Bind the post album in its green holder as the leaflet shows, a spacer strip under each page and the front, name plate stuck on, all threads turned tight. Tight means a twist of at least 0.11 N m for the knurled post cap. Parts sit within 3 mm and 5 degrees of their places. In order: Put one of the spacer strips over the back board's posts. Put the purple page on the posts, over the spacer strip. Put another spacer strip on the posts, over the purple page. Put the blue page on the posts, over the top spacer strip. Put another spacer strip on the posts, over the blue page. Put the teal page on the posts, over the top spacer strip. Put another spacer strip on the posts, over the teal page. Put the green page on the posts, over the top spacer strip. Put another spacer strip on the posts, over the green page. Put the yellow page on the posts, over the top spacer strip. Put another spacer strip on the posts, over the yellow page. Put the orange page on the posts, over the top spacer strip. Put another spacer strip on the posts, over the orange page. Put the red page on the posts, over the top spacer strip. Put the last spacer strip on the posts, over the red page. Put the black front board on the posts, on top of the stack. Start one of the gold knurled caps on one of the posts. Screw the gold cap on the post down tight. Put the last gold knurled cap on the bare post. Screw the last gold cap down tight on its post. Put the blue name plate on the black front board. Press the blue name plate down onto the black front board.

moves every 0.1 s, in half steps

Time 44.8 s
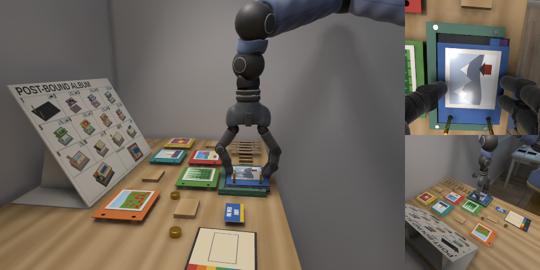C514 R531562418502600500599498488075t500452676i515549678m485549677e612441478

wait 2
Rt500505499i500498500m500494499
Rt500501500i500499500m500501500
Rt500498501i500502500m500502500
Rt500497501i500503500m500503500
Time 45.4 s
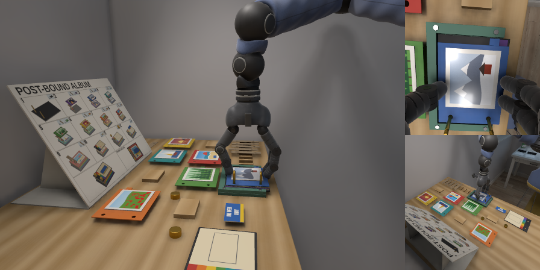C514 R531562418502600500599498488076t500451676i515550678m485550677e612441478

Rt500496500i500505500m500504500
Rt500495500i500502500m500502500
hold
hold
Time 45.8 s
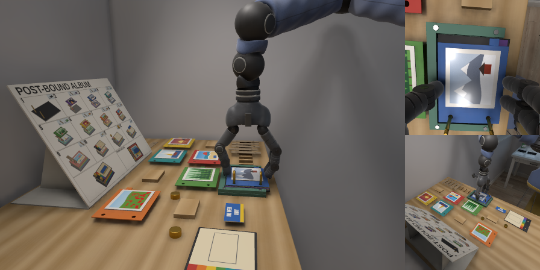C514 R531562418502600500599498488084t500446677i515553678m485553677e612441478

R500486500t500499500
R502468505e517484497
R505462524
R509470554
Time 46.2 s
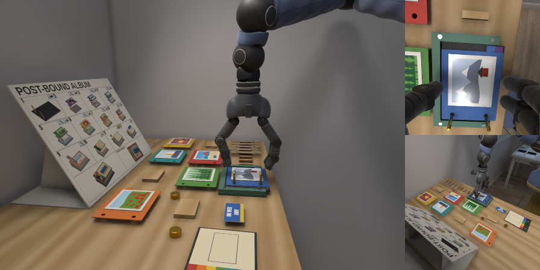C514 R531556422502600500599498488084t500446677i515553678m485553677e615438478

R510482581
R513492593m500500501e566522514
R513498598502500501500e565522512
R513498598e560526512
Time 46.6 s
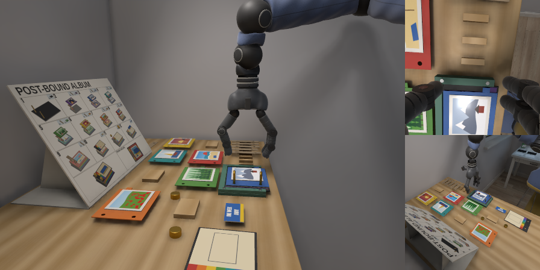C514 R533555443501600499599499489085t500446677i515553678m485553678e629442481

R515496599502502501500e555526509
R512496600e551520508
R512498595e541518505
R512500586e531518505
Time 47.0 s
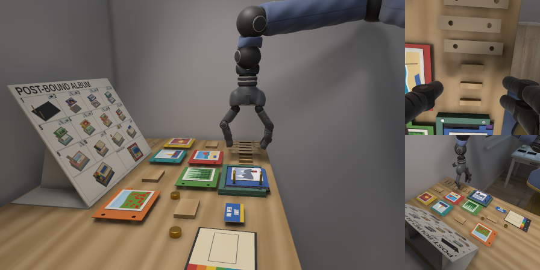C514 R536555464501600499599499488085t500446677i515553678m485553678e639447482

R508500569504500502500e523516504
R507502553
R505500533
hold
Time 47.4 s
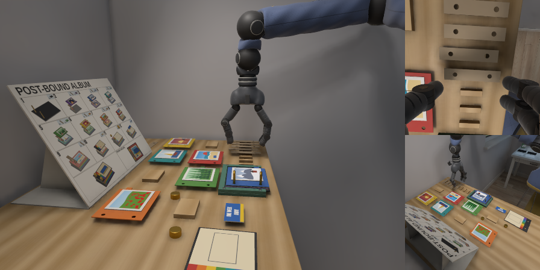C514 R537556475500600499599500488085t500446677i515553678m485553678e643449483

hold
hold
hold
R503510499
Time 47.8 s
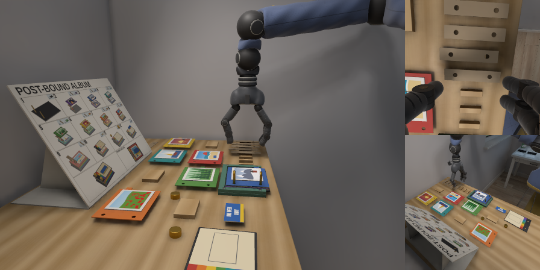C514 R537556475500600500599500488085t500446677i515553678m485553678e643449483

R504522502
R502528501
R501526498
R502522496
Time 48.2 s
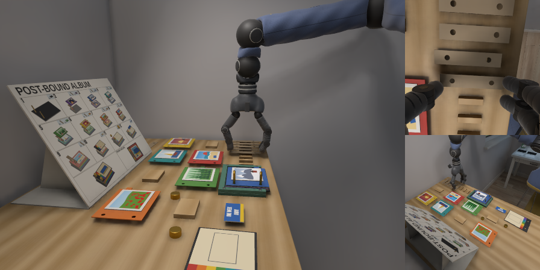C514 R538562475500600500599500488085t500446677i515553678m485553678e643452483

R502516496
hold
hold
Rt500504500i500495500m500496500
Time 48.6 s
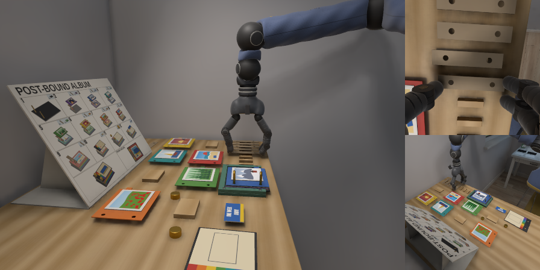C514 R538564475500600500599500488085t500446676i515553678m485553678e643453483

Rt500505500m500495500
hold
Rt500505500i500495500m500495498
Rt500505498i500495499m500496497
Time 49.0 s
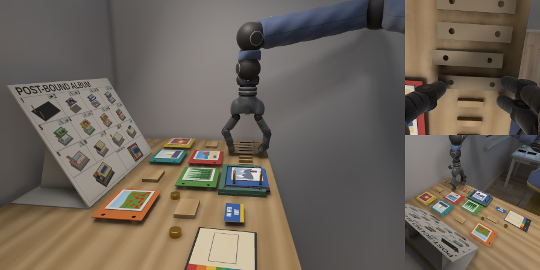C514 R538564475500600500599500488076t500450676i515550677m485548678e643453483

Rt500501500i500498500m500499500
Rt500503500i500496500m500499501
Rt500506500i500494500m500497501
Rt500507500
R501490498t500510499i500490500m500494498
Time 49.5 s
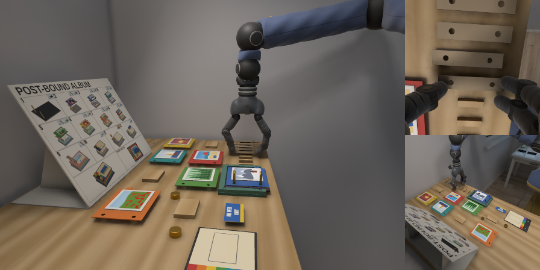C514 R538564475500600500599500488072t500452676i515550677m485543677e642453483

R502476496t500509499e503490497
R499462487
R496454474i500488499
R495462452
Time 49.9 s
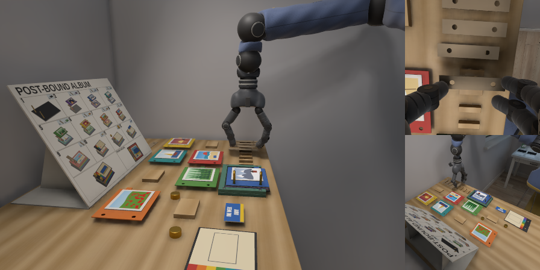C514 R537556472500600500599500487069t500453676i515551678m485540676e643450483

R492472429
R489484407e471482496
R487488398e463478494
R486490393e459480495
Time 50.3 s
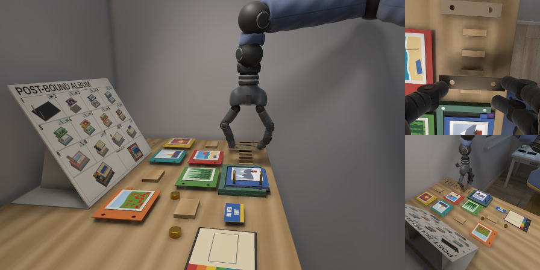C514 R535554455500600501599500488069t500453676i515551678m485540676e637445482

R489492392e452484494
R488492390e449480492
R487490391e445482491
R488490394e444480488
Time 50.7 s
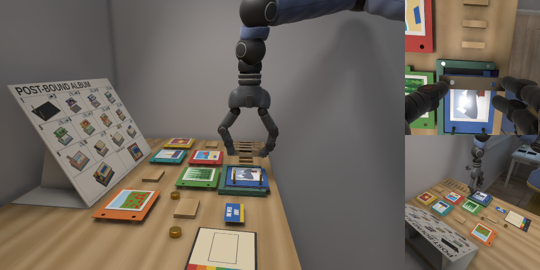C514 R533552432500600501599500488069t500453676i515551678m485540676e625439479

R489492401e445478486
R490494414
R491494426
R494494440
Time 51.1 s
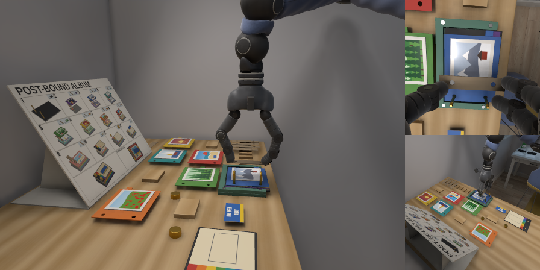C514 R531552414500600501599500488069t500453676i515551678m485540676e613434476

R494494456
R497496472
R500498489
hold
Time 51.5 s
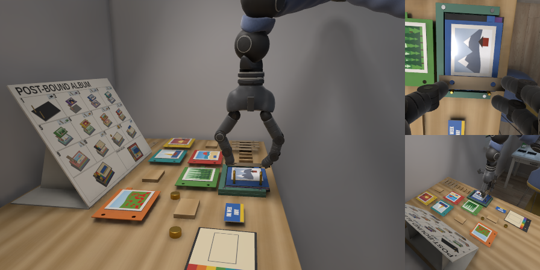C514 R530551408500600500599500488069t500453676i515551678m485540676e608433475

hold
R498498486
R494498473499502497500
R493498471500502496500e472490490
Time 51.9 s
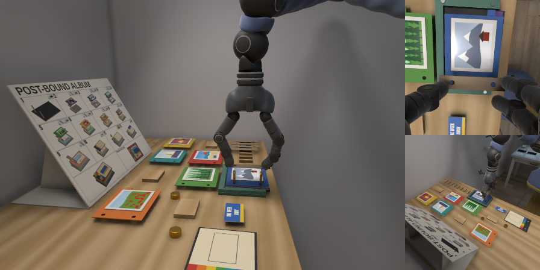C514 R529551406501600500599499487069t500453676i515551678m485540676e606433474

R495498478
R497500488
R501504494
R501506498
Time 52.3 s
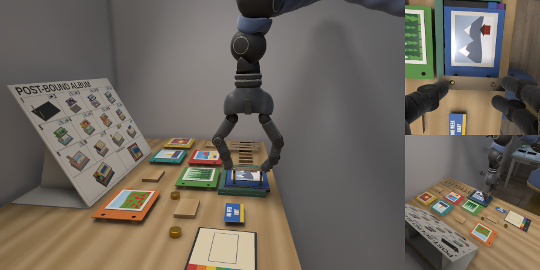C514 R528552403502600500599498487069t500453676i515551678m485540676e602432473

R501504498
R500504496
R500506496
R502508496
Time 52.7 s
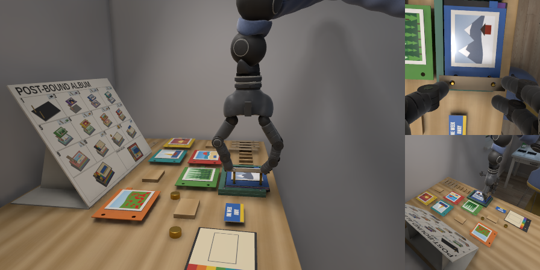C514 R528553403501600500599499487069t500454676i515551678m485540676e602432473

R502512496
hold
hold
R501500498
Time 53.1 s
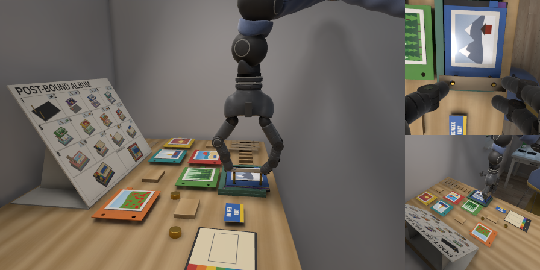C514 R528553403501600500599499486069t500454675i515551678m485540676e602433473

R503490499
R504484506500500500500
R504482515i500489499
R504486520499500502500
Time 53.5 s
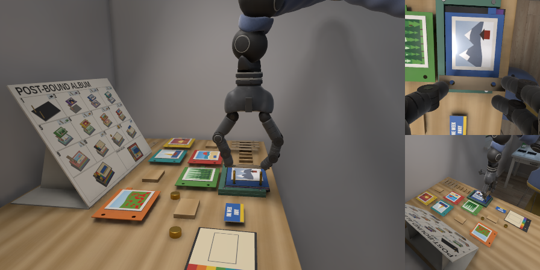C514 R529551405501600500599499486069t500454676i515551678m485540676e605433474

R504494521
R502498514
hold
R502498496502500501500
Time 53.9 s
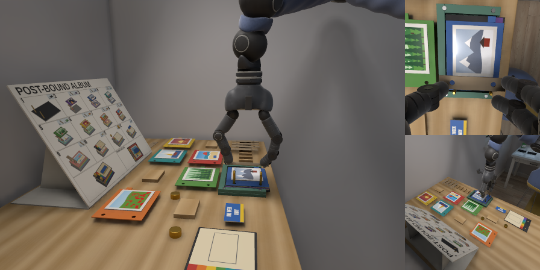C514 R529551408500600499599500486069t500454676i515551678m485540676e608434475

hold
hold
R500498485501500498500e489494495
R497500472e473490488
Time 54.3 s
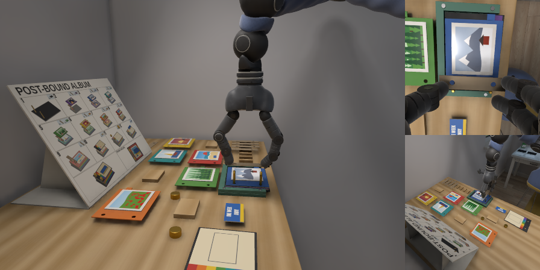C514 R529551407501600500599499486069t500454676i515551678m485540676e607433474

R496500470502500496500
R498500475
R499500487
R501498494
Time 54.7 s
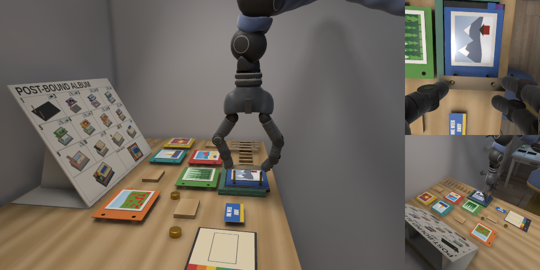C514 R528552403502600500599498486069t500454676i515551678m485540676e602431472

hold
hold
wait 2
R499498497
hold
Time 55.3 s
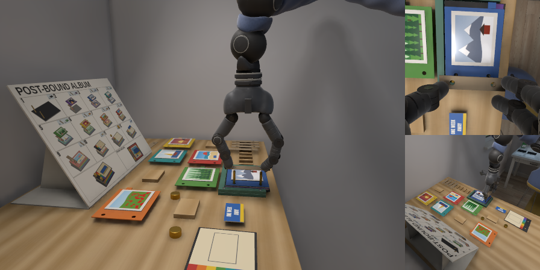C514 R528551403502600500599498486069t500454676i515551678m485540676e602431472

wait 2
R502500496
R502504496502502501500
R502506496
R501506498
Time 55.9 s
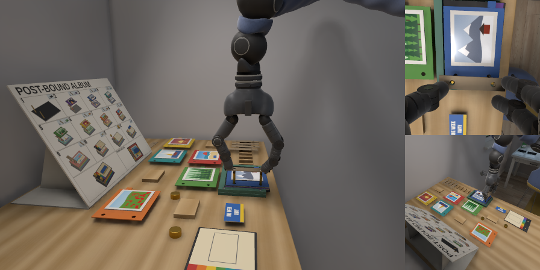C514 R528553403502600501599498485069t500454676i515551678m485540676e601432472

R501504498
R501506498
R501508498
R501508498
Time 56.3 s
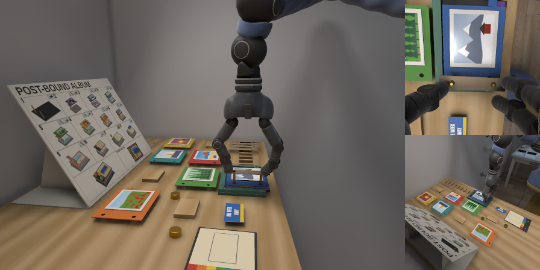C514 R528555403502600501599498485069t500454676i515551678m485540676e600433473

hold
hold
R502514496
R502526496
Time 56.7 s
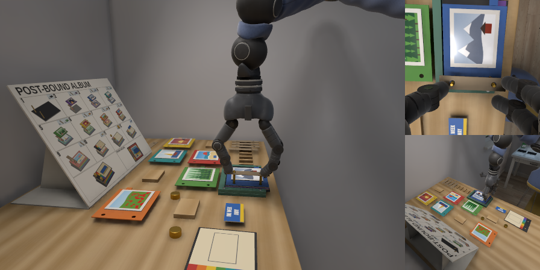C514 R528555403501600501599499485068t500455675i515552678m485540676e600433473

R503534497
R501526498
R502510496
hold
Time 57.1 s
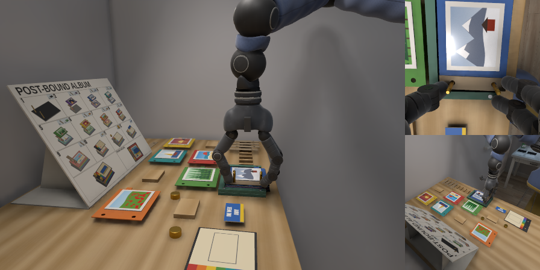C514 R528561403502600501599498485069t500454676i515551678m485539676e598437474

hold
hold
Rt500505499i500492499
Rt500502500i500497500
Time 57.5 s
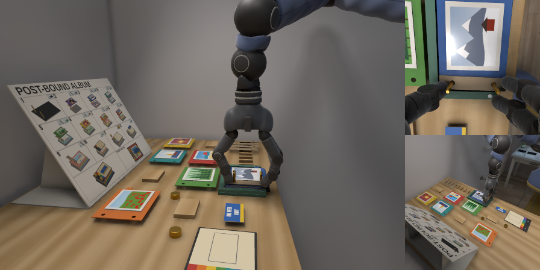C514 R528561403502600501599498485069t500454676i515551678m485539676e598437474

Rt500499501i500501500m500501501
Rt500498501i500502500m500502502
Rt500496501i500504500m500504503
Rt500495500i500504500m500504502
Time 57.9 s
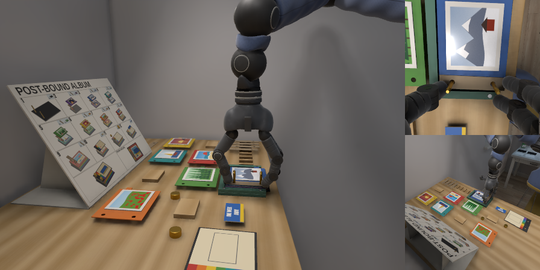C514 R528561403502600501599499485074t500452677i515554678m485543678e598437474

Ri500501500
Rt500497500i500498500
Rt500498500
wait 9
Rt500500501
hold
Rt500501500
hold
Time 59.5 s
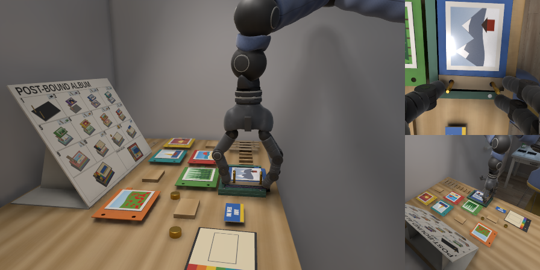C514 R528561403502600501599499485078t500448677i515553678m485544678e598437474

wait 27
Rt500499500
R501494498
R501474498e512484497
R498450499t500499500m500504500
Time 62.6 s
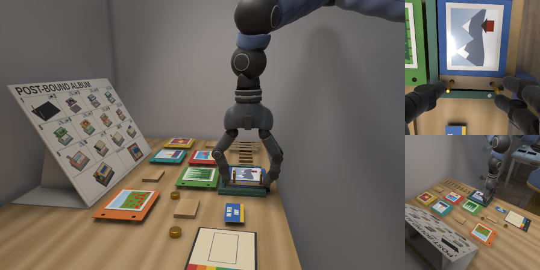C514 R528559403502600501599499485078t500448677i515553678m485544678e599435473

R489432510t500498500m500506500
R474428528m500506500
R453446551m500505500e519482497
R438470571500498500500e506496501
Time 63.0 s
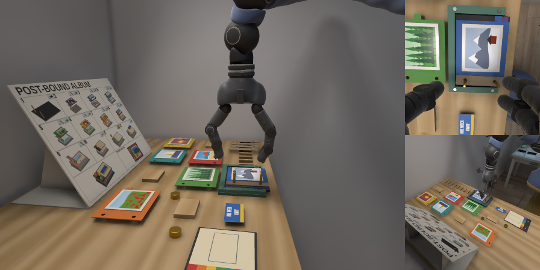C514 R523546409501600501599499485082t500447677i515553678m485550678e604429472

R429488580e495506502
R428496582e488510501
R428500582e482512501
R430498583e478510499
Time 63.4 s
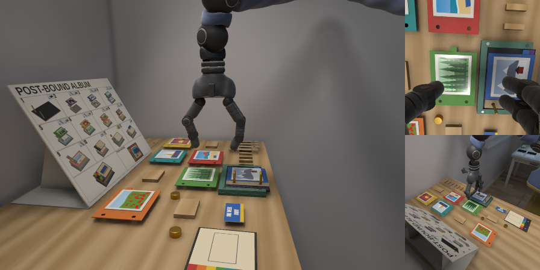C514 R507545427502600499599498486083t500447677i515553678m485551678e601430472

R430498583503500503500m500501500e474506495
R428498582e468506492
R429498580e462508492
R428498582e458510490
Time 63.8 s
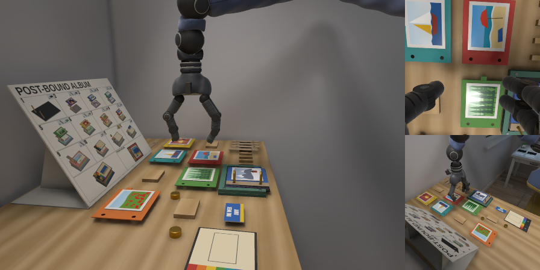C514 R492545445501600499599499486083t500447677i515553678m485552678e594431470

R428504582e453512488
R431510581e447518487
R439522569503500503500e448524490
R451538557e455530493
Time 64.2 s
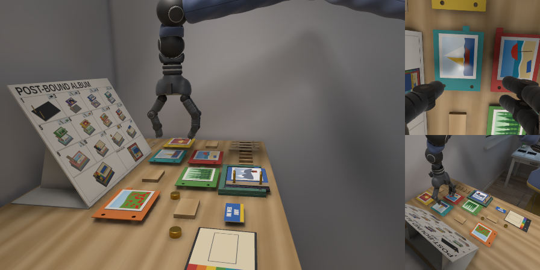C514 R479546461501600499599499486083t500446677i515553678m485552678e583434467

R468544538e464532497
R482540520
R490522507
R498508499
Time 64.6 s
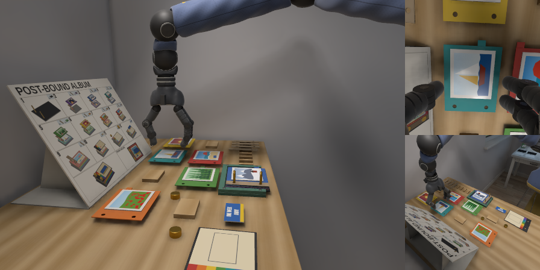C514 R472555468500600500599500486083t500446677i515553678m485552678e578438466

hold
hold
R502508496500498500500
R502522495500496500500
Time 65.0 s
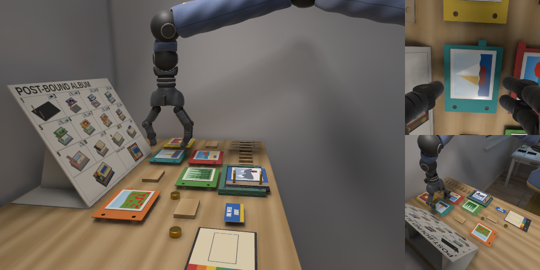C514 R472556468500600500599500487083t500446677i515553678m485552678e578439467

R502530495
R502530495
R502524496
R502516496
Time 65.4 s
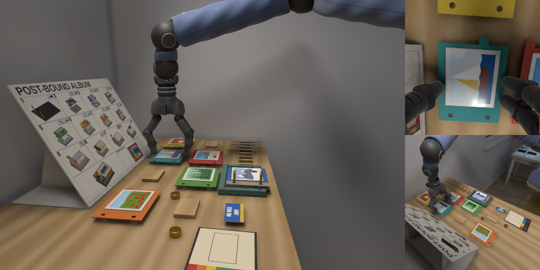C514 R473563468500600500599500488083t500446677i515553678m485552678e577442468

hold
R502502496
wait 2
Rt500504500i500496500m500496500
Rt500505500i500495500m500495500
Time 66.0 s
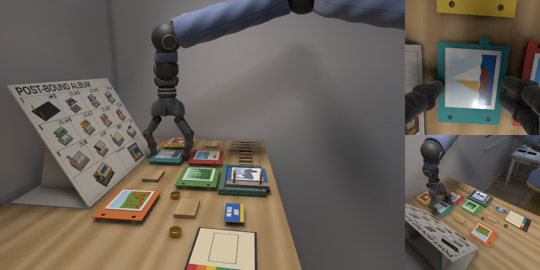C514 R472564468500600500599500488083t500447677i515552678m485552678e577443468

hold
Rt500505499i500495500
Rt500505498m500495500
Rt500504497i500495498m500495498
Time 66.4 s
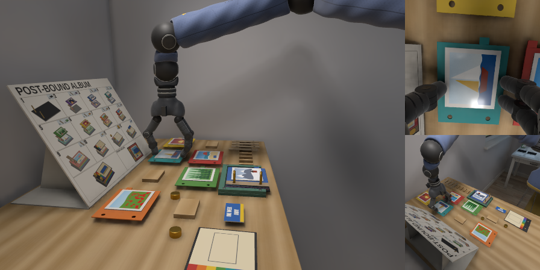C514 R472564468500600500599500488076t500451675i515549678m485550678e577443468

R501502498t500502500i500495497
Rt500504500i500499500m500499500
Rt500507500i500497501m500498501
Rt500510499i500494501m500495501
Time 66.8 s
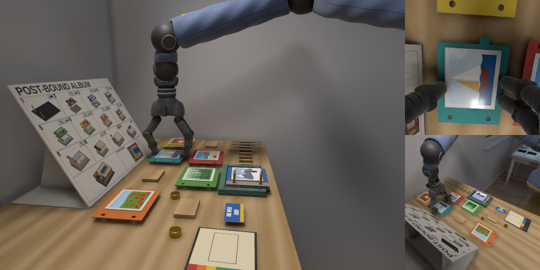C514 R472564468500600500599500488075t500451675i515549677m485549677e577443468

Rt500510499i500493500m500494500
R502490496m500493500
R503478497t500510499
R507464494i500492500
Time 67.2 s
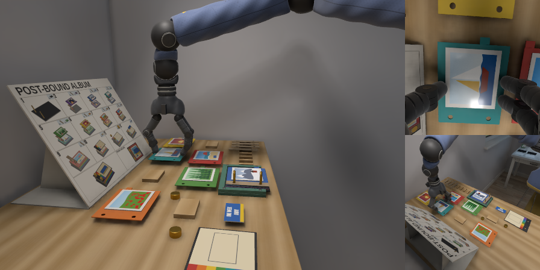C514 R473561468500600500599500488075t500452675i515550678m485550678e578442468

R515456487
R532460473e526480505
R550470461e541484512
R566480451e554490517
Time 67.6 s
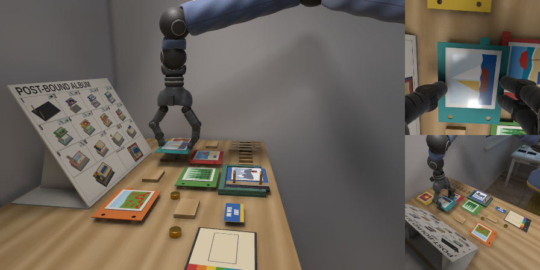C514 R479555463499600501599501488075t500452675i515550678m485550678e585437469

R576488442498498499500e559496520
R582490440e561500521
R582490438e559502520
R583492436e558500517
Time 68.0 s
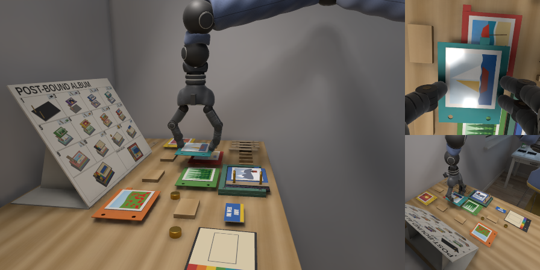C514 R498553449499600501599501489075t500452675i515550678m485550678e599436473

R583492436
R583492436
R582492438
R578492443e548504510
